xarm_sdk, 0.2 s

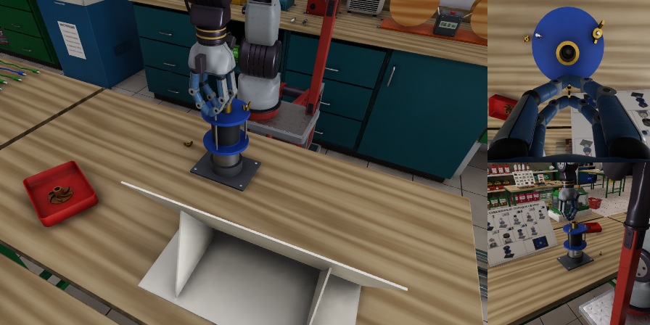R 728 59 240, 0 0 -100, 0 100 0, 0, tips 19 -5 146, 18 8 147, -18 4 145, -18 -5 145. Base. Camera 1255 375 611, -68 -30 -66, -43 90 3
arm.set_servo_cartesian([728.0, 58.8, 239.6, -179.7, 0.0, 179.8])
arm.set_gripper_position(0)
arm.move_thumb(18.9, -4.9, 146.3)
arm.move_index(18.4, 7.7, 146.7)
arm.move_middle(-18.4, 4.3, 145.2)
arm.move_ring(-18.4, -5.2, 145.1)
base.move(0.0, 0.0, 0.0)

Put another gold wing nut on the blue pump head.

arm.set_servo_cartesian([726.7, 58.2, 233.6, -179.7, 0.0, 179.8])
arm.move_thumb(18.8, 19.1, 132.3)
arm.move_index(18.4, -27.8, 123.0)
arm.move_middle(-18.4, -25.7, 125.1)
arm.move_ring(-18.4, 25.1, 124.9)
base.move(0.0, 0.1, 0.0)
